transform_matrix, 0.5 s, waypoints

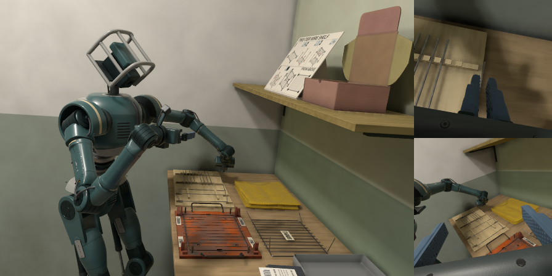R 417 -148 442, -1 100 -9, 100 1 0, 110. L 309 676 70, -33 62 -71, 89 46 -1, 11. Base. Camera 972 -1210 691, -37 90 -21, 91 40 9
right matrix: 0.003 1.000 -0.015 0.417 0.094 0.015 0.995 -0.148 0.996 -0.004 -0.094 0.442; gripper: 0.110
left matrix: -0.324 0.888 -0.326 0.309 0.634 0.460 0.622 0.676 0.702 -0.005 -0.712 0.070; gripper: 0.011
base: 0.000 0.000 0.000

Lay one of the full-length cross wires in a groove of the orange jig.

right matrix: 0.003 1.000 -0.015 0.417 0.094 0.015 0.995 -0.148 0.996 -0.005 -0.094 0.442
left matrix: -0.331 0.891 -0.310 0.321 0.654 0.454 0.605 0.656 0.680 -0.003 -0.733 0.026
